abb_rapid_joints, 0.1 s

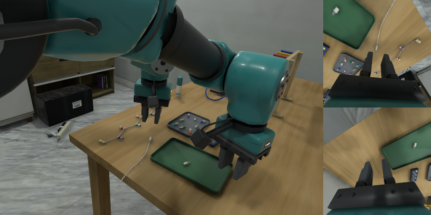R joints -5 65 52 -22 66 14, 829 -224 881, 2 0 -100, -1 100 0, 26. L joints -18 69 53 -21 66 72, 802 39 875, 0 1 -100, -70 71 1, 24. Camera 493 -392 1172, 56 70 -45, 80 -59 8
T_ROB_R: MoveAbsJ [-5.2,64.5,51.6,-22.2,66.1,14.1], vmax, fine, tool0;
T_ROB_R: g_MoveTo 25.9;
T_ROB_L: MoveAbsJ [-17.6,68.7,53.2,-21.3,66.3,72.2], vmax, fine, tool0;
T_ROB_L: g_MoveTo 24.1;

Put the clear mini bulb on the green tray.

T_ROB_R: MoveAbsJ [-5.2,64.5,51.7,-22.3,66.1,14.1], vmax, fine, tool0;
T_ROB_L: MoveAbsJ [-17.7,68.6,52.8,-21.1,66.9,72.0], vmax, fine, tool0;
